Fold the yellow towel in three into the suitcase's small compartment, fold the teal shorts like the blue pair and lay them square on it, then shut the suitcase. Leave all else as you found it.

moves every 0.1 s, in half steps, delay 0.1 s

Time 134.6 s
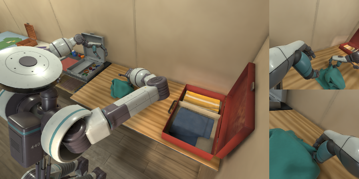C542 R478737536486599504528500596000t522550651i530571654m506569653e526641411 L415675571545576454428500431056t521480653i530404654m506404655e288649504

Rm501490496
Rt503529487i498477490
Rm501491496
hold
Rt505530486
R501496501
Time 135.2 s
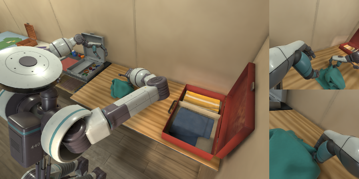C542 R478737536486599504528500596000t520550651i524571654m506567653e526641411 L415675571545576454428500431056t521480653i530404654m506404655e288649504

R501488501
R504482502
R504480502
R504480502e500484500
R504478502e500482500
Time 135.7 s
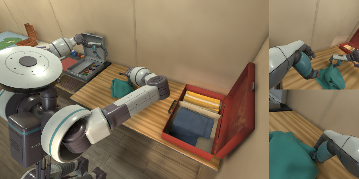C542 R479733537486599504528500596000t520550651i525571654m506567653e526639411 L415675571545576454428500431056t521480653i530404654m506404655e288649504

R504474502e502482496
R507470499e503482495
R509462498e506478489
R507462496e506478489
R509460498e505476490
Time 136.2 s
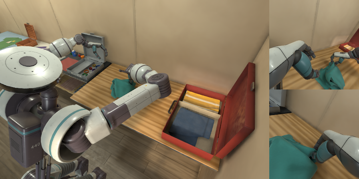C542 R481724536486599504528500596000t520550651i525571654m506567653e528633409 L415675571545576454428500431056t521480653i530404654m506404655e288649504

R509460498
R509458498
R509462498
R509462498
R509460498e503476489
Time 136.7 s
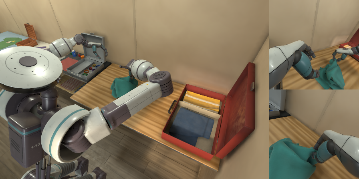C542 R483712536486599504528500596000t520550651i525571654m506567653e529628406 L415675571545576454428500431056t521480653i530404654m506404655e288649504

R506470498e502480493
R503486500e500490497
hold
R501498501
hold
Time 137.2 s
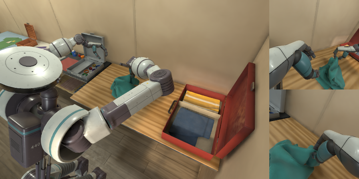C542 R484710536486599504528500596000t520550651i525571654m506567653e529625405 L415675571545576454428500431056t521480653i530404654m506404655e288649504

hold
hold
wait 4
R500496497
R502478493 L501496499499498499500
R503460492500502500500 L504492496499498496500
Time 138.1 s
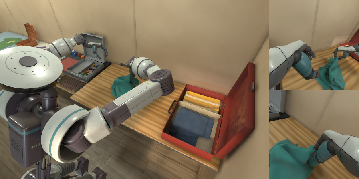C542 R484708535486599504528500596000t520550651i525571654m506567653e530625404 L415675571545576454428500430056t521480653i530404654m506404655e288649504

R505450488499504499500 L505492493499498496500
R504450486499504499500e502470487 L503492495499498496500
R503450489499504499500e502468487 L504492496499498496500
R503452489499504499500e499470490 L506492498499498496500
R503452489e501470486 L507494496499498496500
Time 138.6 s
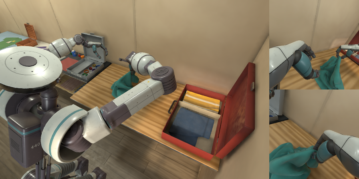C542 R486693531488599504532500595000t520550651i525571654m506567653e530617400 L417672570550573454430503429056t521480653i530404654m506404655e287649503

R503450489500504500500 L506494495500498494500
R505450488499504499500 L506494495500496494500
R505450488499504499500 L504492496499496496500
R503450489e498470489 L504494496499498496500
R503452489499502499500 L504494496499498496500
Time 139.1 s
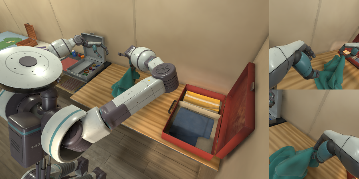C542 R487681528489599504535500594000t520550651i525571654m506567653e531610396 L418670569554571455432505427056t521480653i530404654m506404655e285650502

R503452489499504499500 L504494496498498494500
R505452488499504499500 L504494496498498494500
R503450489499504499500 L506492495499498496500
R505448488e496472487 L506490495499498496500
R505450488499504499500e496474487 L504492496499498496500
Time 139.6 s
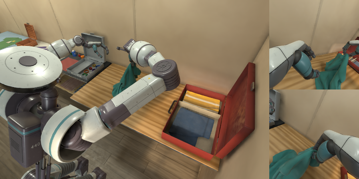C542 R488668525491600503538500593000t520550651i525571654m506567653e530603393 L420668568558568455433507426056t521480653i530404654m506404655e284651502

R506452489e496476487 L506492495500498494500
R511456488500504497500e498478483 L515490490500498494500e500494500
R518456484e503482479 L522488486499498496500
R520458480500504497500e504482475 L527486482499498496500
R521462479500504497500e503482476 L528490480498498494500
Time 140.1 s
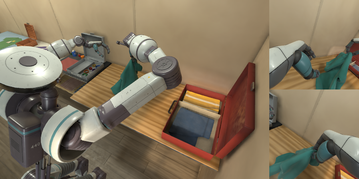C542 R492657521493600504541499591000t520550651i525571654m506567653e531598388 L425665565562565456435510424056t521480653i530404654m506404655e284650502

R521458481500504497500e503482476 L527486482498498494500
R519460483500504497500e503484476 L524488484499498496500
R519458483e501482477 L524486484500498494500
R518462481500504497500 L527488482499498496500
R520460480502504496500 L527486482499498496500
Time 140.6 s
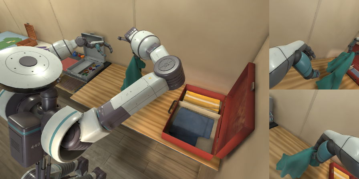C542 R498645516497600505545497589000t520550651i525571654m506567653e531593381 L433661560566561456437512423056t521480653i530404654m506404655e286650503

R520460480500504497500 L528486483499498493500
R521460481500504497500 L527486482
R519460483500504497500 L525486483499498496500
R519460483500504497500e498482477 L525486483498498494500
R519460483500504497500e498482477 L525488483498498494500
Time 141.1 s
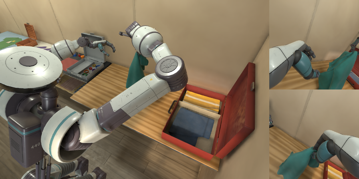C542 R503635511499600506548495588000t520550651i525571654m506567653e532590375 L440658556569558457439514422056t521480653i530404654m506404655e288650504

R520460480502504496500e500486479 L525488483500498494500
R520460480e500488479 L525486483500498494500
R521460481500502497500 L527488482499498496500
R521458481500504497500e505502485 L527488482499498496500
R518460481500504497500e509510489 L527486482498500494500
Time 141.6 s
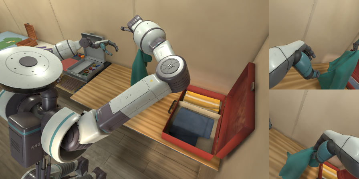C542 R509624506503600507550493586000t520550651i525571654m506567653e532587370 L447654551572554457441516421056t521480653i530404654m506404655e291649505

R518466484500504497500e508508491 L524488484498500494500
R512476492 L516492491
R504492496
hold
hold
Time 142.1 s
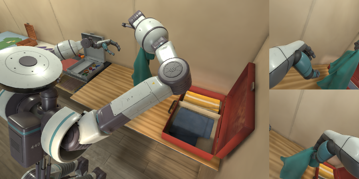C542 R512620504504600507552492585000t520550651i525571654m506567653e533588369 L451652549574552457442517421056t521480653i530404654m506404655e293648506

hold
hold
hold
hold
hold
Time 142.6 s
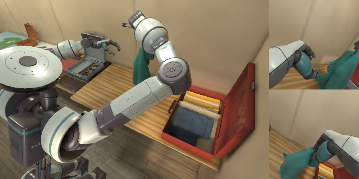C542 R512620504504600507552492585000t520550651i525571654m506567653e533588369 L451652549574552457442517421056t521480653i530404654m506404655e293648506

hold
hold
hold
hold
hold
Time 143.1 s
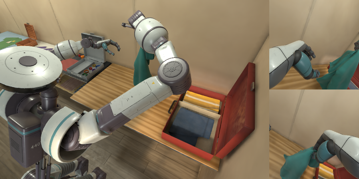C542 R512620504504600507552492585000t520550651i525571654m506567653e533588369 L451652549574552457442517421056t521480653i530404654m506404655e293648506

hold
hold
hold
hold
hold
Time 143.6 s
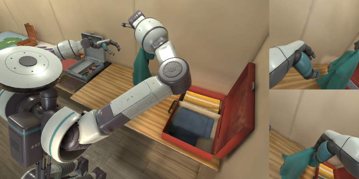C542 R512620504504600507552492585000t520550651i525571654m506567653e533588369 L451652549574552457442517421056t521480653i530404654m506404655e293648506

hold
hold
hold
hold
hold
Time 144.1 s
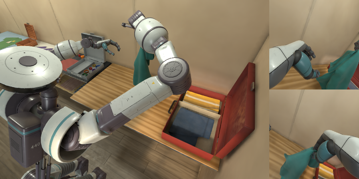C542 R512620504504600507552492585000t520550651i525571654m506567653e533588369 L451652549574552457442517421056t521480653i530404654m506404655e293648506

hold
hold
hold
hold
hold
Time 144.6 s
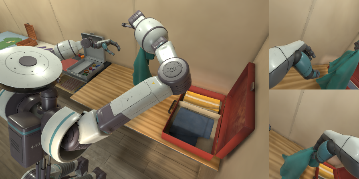C542 R512620504504600507552492585000t520550651i525571654m506567653e533588369 L451652549574552457442517421056t521480653i530404654m506404655e293648506

hold
hold
hold
hold
hold
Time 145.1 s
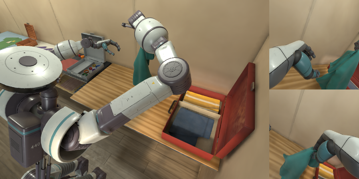C542 R512620504504600507552492585000t520550651i525571654m506567653e533588369 L451652549574552457442517421056t521480653i530404654m506404655e293648506

hold
hold
hold
hold
hold
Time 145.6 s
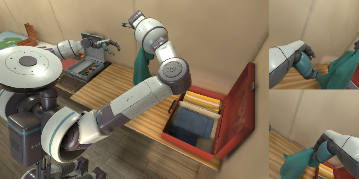C542 R512620504504600507552492585000t520550651i525571654m506567653e533588369 L451652549574552457442517421056t521480653i530404654m506404655e293648506

hold
hold
hold
hold
hold
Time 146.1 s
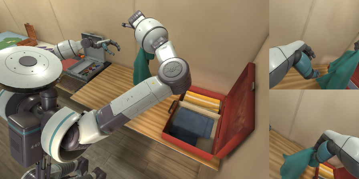C542 R512620504504600507552492585000t520550651i525571654m506567653e533588369 L451652549574552457442517421056t521480653i530404654m506404655e293648506

hold
hold
hold
hold
hold
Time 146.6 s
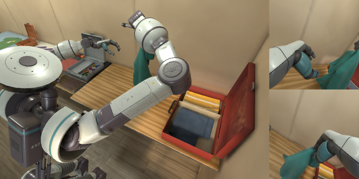C542 R512620504504600507552492585000t520550651i525571654m506567653e533588369 L451652549574552457442517421056t521480653i530404654m506404655e293648506

hold
hold
hold
hold
hold
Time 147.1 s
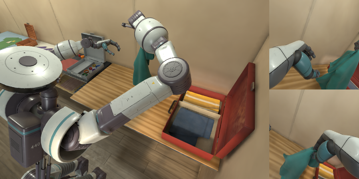C542 R512620504504600507552492585000t520550651i525571654m506567653e533588369 L451652549574552457442517421056t521480653i530404654m506404655e293648506

hold
hold
R500498500500492500500 L507502499
R500498500500484500500 L514504498497502500500i500501500
R501498499499482501500 L519506497494504500500
R501500499499480501500 L520508495494506500500
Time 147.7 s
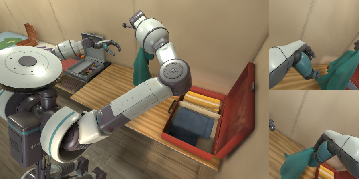C542 R512619504504600507543492590000t520550651i525571654m506567653e534590368 L453653549573551455441516421056t521480653i530404654m506404655e295649507

R499500501499480501500 L519508497494506500500t500499500
R499498501499480501500 L516508497494504500500
R500496500499480501500e503506497 L516504497494504500500m500501500
R501498499499482501500 L516506497496504501500e519502507
R501498499500482500500 L517506495497504500500e519498507
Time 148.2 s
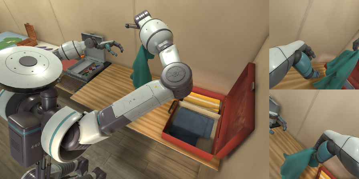C542 R512619504502600505524494597000t520550651i525571654m506567653e536593367 L458655548571548448437511424055t521480653i530405654m506405655e301652509

R500500500500480500500 L519504497496504498500t500499500i500501500e518506505
R500498500499480501500 L519506497494504500500
R500498500499482501500 L517508498494504500500
R500498500499482501500i504476490 L517506498494504500500
R500498500499480501500 L516508497494504500500
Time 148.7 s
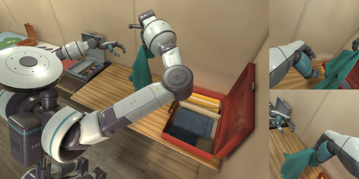C542 R512620504501600505506495600000t521551651i529570654m506567653e537597368 L463657547569545443433508426054t521479653i530405654m506405655e306654510

R500498500499480501500m500491496 L517506495496504498500t500499500m500501500
R500498500497480500500t504530486 L517506495497504500500
R499498501497480500500 L519506497496506501500
R500498500499482501500 L517506498494506500500i500501500
R500500500499482501500t504530486i498476489m501493497e500502506 L517508498494504500500
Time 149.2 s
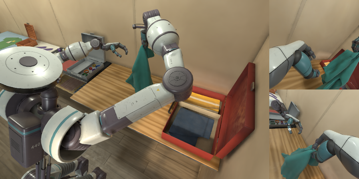C542 R512620504500600503488497599000t522551651i531570654m505565652e538600370 L468659546566542438430505429052t522478653i530406654m506406655e312657511

R500498500499482501500 L517506495494504500500
R499496499499480501500 L516504497494504500500
R500500500496480501500 L516508497494504500500
R501500501497482500500 L519506497496504498500t500496500i500502500m500501500
R499498501499482501500 L517506498497504500500t500499500i500501500
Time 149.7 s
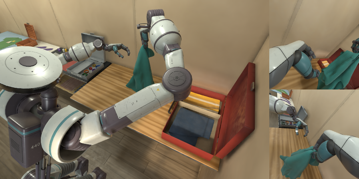C542 R512620504500600501471499596000t521551651i525571654m505565652e538602373 L472660545564539434428502431051t522478653i530407654m506406655e318660512

R500498500499480501500 L517506495496504501500
R500498500497482500500 L517506495494504500500
R500498500499490501500
R499500499499496501500m501492496
R499498499
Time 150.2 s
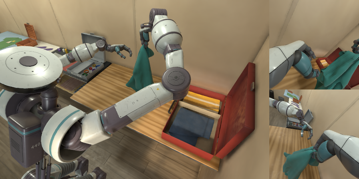C542 R512620504499600500460500591000t521551651i525571654m505565652e538604376 L476661544562537431426500433050t522477653i530407654m506407654e322662513

R499496499
hold
hold
hold
hold
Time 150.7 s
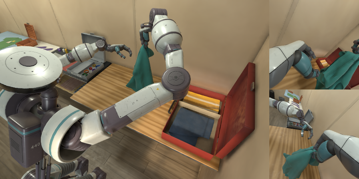C542 R512620504499600500460500592000t521551651i525571654m505565652e538604376 L476661544562537431426500433050t522477653i530407654m506407654e322661513

hold
hold
hold
hold
hold
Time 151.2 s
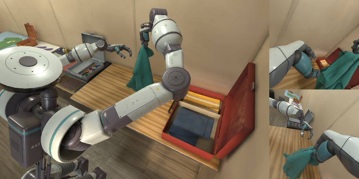C542 R512620504499600500460500592000t521551651i525571654m505565652e538604376 L475661544562537431426500433050t522477653i530407654m506407654e322661513

hold
hold
hold
hold
hold
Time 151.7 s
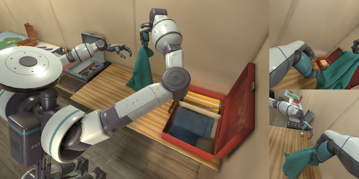C542 R512620504499600500460500592000t521551651i525571654m505565652e538604376 L475661544562537431426500433050t522477653i530407654m506407654e322661513

hold
hold
hold
hold
hold
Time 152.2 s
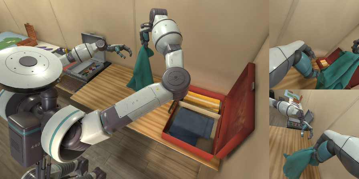C542 R512620504499600500460500592000t521551651i525571654m505565652e538604376 L475661544562537431426500433050t522477653i530407654m506407654e322661513

hold
hold
hold
hold
hold
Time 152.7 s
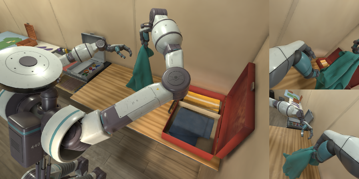C542 R512620504499600500460500592000t521551651i525571654m505565652e538604376 L475661544562537431426500433050t522477653i530407654m506407654e322661513

hold
hold
hold
hold
hold
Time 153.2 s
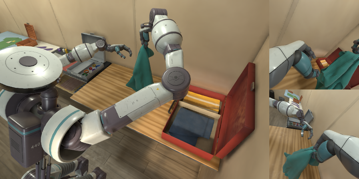C542 R512620504499600500460500592000t521551651i525571654m505565652e538604376 L475661544562537431426500433050t522477653i530407654m506407654e322661513

hold
hold
hold
hold
hold
hold
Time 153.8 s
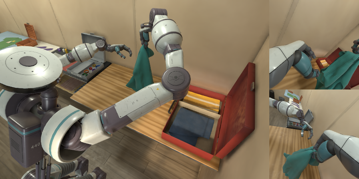C542 R512620504499600500460500592000t521551651i525571654m505565652e538604376 L475661544562537431426500433050t522477653i530407654m506407654e322661513

hold
hold
hold
hold
L510504494497510505500m500501500e522488504
L522506489494518511500t500497500i500501500e549488507
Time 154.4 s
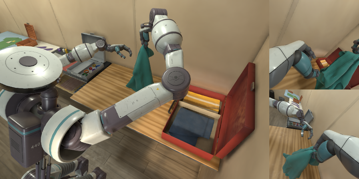C542 R512620504499600500460500592000t521551651i525571654m505565652e538604376 L475661544561537430425499434050t522477653i530407654m506407654e324661513

L529508485492520512500t500493499i500504500m500502500e562492506
R503500500500500500500 L529510485494522511500t500499500i500500501m500501500e562492504
L526508485494522511500t500501500i500500501m500501500
L525510486492520512500t500502500i500500499m500501500
L525510486492520512500i500501499
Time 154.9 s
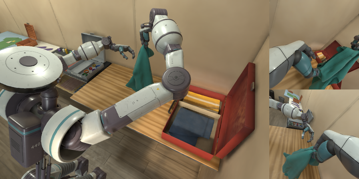C542 R512620504500600500460500592000t521551651i525571654m505565652e538604376 L482664540542537417414486450046t522475653i530408655m506409654e342658514

L526510485494522511500t500499500i500501500m500501500
L526510485494522511500t500497500i500503500
L526510485494520514500t500499500i500501500m500501500
L526510485494520514500t500499500i500501500
L525510483494520511500
